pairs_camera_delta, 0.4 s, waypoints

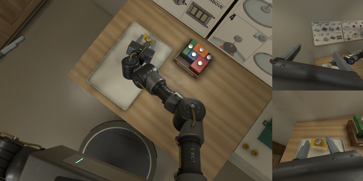R 54 -227 1228, 36 -65 67, 90 44 -6, 54. L -368 -194 770, 78 -61 15, 59 80 16, 110. Camera 2123, 0 -13 -99

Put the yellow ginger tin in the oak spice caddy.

R: position x=+6 y=-10 z=+21 rotation rx=+0.0 ry=-0.1 rz=-0.1 | L: position x=+0 y=+0 z=+0 rotation rx=+0.0 ry=+0.0 rz=+0.1
